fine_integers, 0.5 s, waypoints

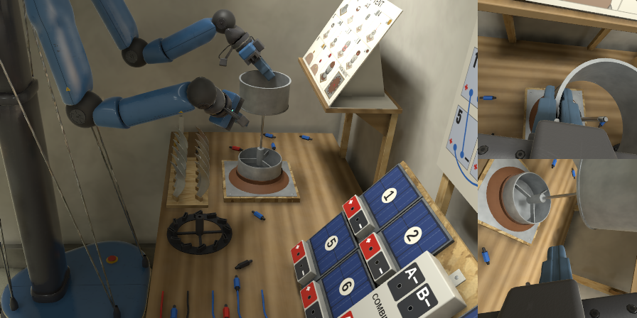R 568 -162 308, 53 59 -61, 42 45 79, 0. L 670 73 366, 68 -19 -71, -17 -98 10, 9. Base. Camera 451 -1423 893, 8 87 -49, 100 -6 4
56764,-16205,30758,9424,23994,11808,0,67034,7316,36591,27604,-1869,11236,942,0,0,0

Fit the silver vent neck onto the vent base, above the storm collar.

56774,-16182,30761,9420,23992,11815,0,67246,7216,18337,27552,-1842,11220,0,0,0,0
